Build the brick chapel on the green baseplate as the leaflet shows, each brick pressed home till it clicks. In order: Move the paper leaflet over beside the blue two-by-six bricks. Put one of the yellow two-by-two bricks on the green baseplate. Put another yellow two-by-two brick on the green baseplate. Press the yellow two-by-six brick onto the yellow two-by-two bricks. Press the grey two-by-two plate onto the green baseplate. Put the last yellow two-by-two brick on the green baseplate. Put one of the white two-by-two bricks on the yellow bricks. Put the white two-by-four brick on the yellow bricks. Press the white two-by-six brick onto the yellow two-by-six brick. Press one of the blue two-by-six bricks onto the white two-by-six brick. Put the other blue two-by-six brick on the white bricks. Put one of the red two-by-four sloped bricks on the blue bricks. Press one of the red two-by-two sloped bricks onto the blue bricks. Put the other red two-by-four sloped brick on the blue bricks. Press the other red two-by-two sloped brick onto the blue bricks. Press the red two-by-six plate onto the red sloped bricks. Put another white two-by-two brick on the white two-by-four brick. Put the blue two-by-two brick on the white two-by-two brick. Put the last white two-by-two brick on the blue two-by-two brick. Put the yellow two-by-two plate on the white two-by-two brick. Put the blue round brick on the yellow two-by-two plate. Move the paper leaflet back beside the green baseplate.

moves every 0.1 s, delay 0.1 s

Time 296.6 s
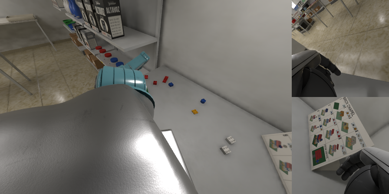C549 R612585182500600500587500549050t515514624i521580625m504579625e549540110 L469631422500600500600500504052t515499624i515407626m506457574e466575355 E578549

B511512493
B522523486
B531532481
B535535479
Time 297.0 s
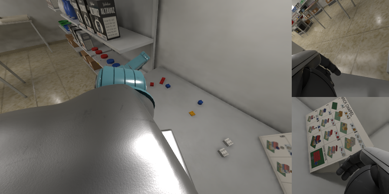C549 R612585182500600500587500549050t515514624i521580625m504579625e549540108 L469630422500600501600500504052t515499624i515407626m506457574e464575353 E578549

B532532481
B523524486
B511512493
hold
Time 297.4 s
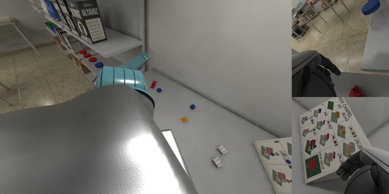C549 R612586182500600500587500549050t515514624i521580625m504579625e549540108 L468631421500600500600500504052t515499624i515407626m506457574e464575354 E578549

hold
hold
hold
hold
